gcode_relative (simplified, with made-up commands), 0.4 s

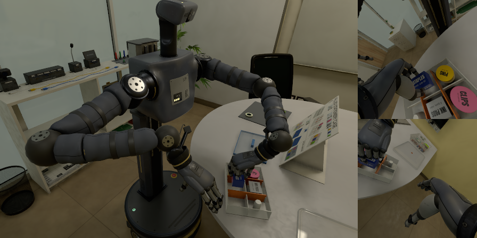R 440 -281 175, 0 0 -100, 97 26 0, 96, tips 15 -12 123, 21 106 124, 4 106 125, -13 107 122, -28 104 102. L 467 -42 95, 0 0 -100, 86 51 0, 25, tips 15 -19 124, 15 -73 126, 6 -45 63, -10 -43 56, -22 -42 51. Base. Camera 653 -647 705, -55 66 -52, 76 65 2

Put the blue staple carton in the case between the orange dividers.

T2 G91 G1 X-1.0 Y-0.1 Z-24.6 A0.0 B0.0 C-0.3 S9.4
